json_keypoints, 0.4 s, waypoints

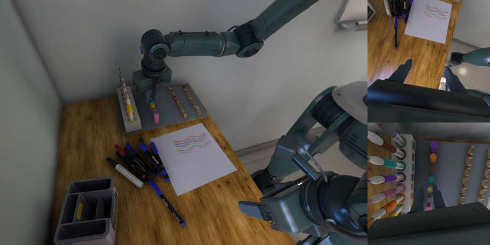R 441 -455 71, 5 -26 -97, -98 -19 0, 19. L 373 -1 131, 0 -50 -87, -100 2 -1, 80. Base. Camera 603 86 501, -34 -63 -70, -89 45 4
{"right": {"points": [435.2, -423.7, 186.8, 460.3, -450.9, 71.0, 421.5, -458.2, 71.0]}, "left": {"points": [374.0, 59.1, 234.7, 323.4, 0.0, 130.6, 423.4, -1.8, 131.1]}, "base": [0.0, 0.0, 0.000]}

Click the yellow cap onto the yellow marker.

{"right": {"points": [433.1, -422.6, 173.6, 464.2, -448.7, 57.8, 413.7, -458.3, 57.8]}, "base": [-0.2, -0.1, 0.000]}
